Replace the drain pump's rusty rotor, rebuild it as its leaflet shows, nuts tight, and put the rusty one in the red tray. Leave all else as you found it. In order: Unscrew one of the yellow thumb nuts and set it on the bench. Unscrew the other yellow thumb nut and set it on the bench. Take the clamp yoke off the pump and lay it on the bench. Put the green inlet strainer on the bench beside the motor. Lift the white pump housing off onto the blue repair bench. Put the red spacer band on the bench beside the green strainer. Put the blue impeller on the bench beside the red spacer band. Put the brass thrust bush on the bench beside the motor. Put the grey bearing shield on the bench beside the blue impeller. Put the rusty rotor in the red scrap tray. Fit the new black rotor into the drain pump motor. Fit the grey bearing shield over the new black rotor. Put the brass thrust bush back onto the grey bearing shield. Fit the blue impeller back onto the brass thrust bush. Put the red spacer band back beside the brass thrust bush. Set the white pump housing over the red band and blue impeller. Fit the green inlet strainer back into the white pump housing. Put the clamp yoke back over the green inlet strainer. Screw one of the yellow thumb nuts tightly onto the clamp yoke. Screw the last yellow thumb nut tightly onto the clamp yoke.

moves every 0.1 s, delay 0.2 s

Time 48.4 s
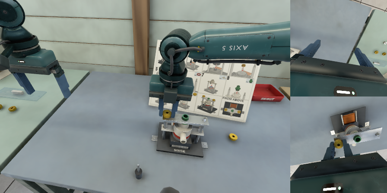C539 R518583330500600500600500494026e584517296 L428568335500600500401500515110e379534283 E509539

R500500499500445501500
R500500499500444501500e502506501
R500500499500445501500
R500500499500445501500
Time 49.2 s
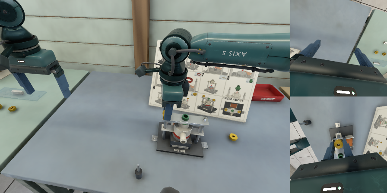C539 R518583330500600500496500600026e586524297 L428568335500600500401500515110e379534283 E509539

R500500499500444500500e500504501
R500500499500444500500
R500500499500444500500
R500500499500444500500
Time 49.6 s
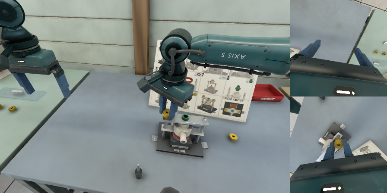C539 R518583330500600500423500564026e586527298 L428568335500600500401500515110e379534283 E509539

R500500499500445501500
R500500499500445501500
R500500499500444501500
R500500499500445501500e501502500
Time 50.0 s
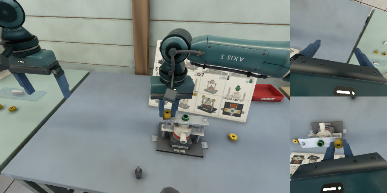C539 R519583330500600500401500486026e586530298 L428569335500600500401500515110e379534283 E509539

R500500499500449501500
R500500499500468500500
R500500499500488500500
hold
